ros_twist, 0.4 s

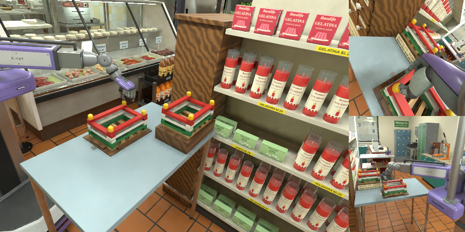R 608 361 149, -2 0 -100, 97 26 -2, 17, tips 15 23 122, 15 73 123, 6 36 87, -8 31 78, -18 32 71. Base. Camera 1187 -494 656, -29 81 -50, 92 39 9

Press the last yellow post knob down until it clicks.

twist: {linear: {x: 0.000, y: -0.063, z: 0.171}, angular: {x: 0.00, y: 0.00, z: 0.00}}
gripper: {position: 0.018}
thumb: {thumb_x: 0.000, thumb_y: 0.001, thumb_z: -0.002}
index: {index_x: 0.000, index_y: 0.000, index_z: 0.000}
middle: {middle_x: 0.000, middle_y: 0.000, middle_z: 0.000}
ring: {ring_x: 0.000, ring_y: 0.000, ring_z: 0.000}
little: {little_x: 0.000, little_y: 0.000, little_z: 0.000}
cmd_vel: {linear: {x: 0.000, y: 0.000}, angular: {z: 0.000}}
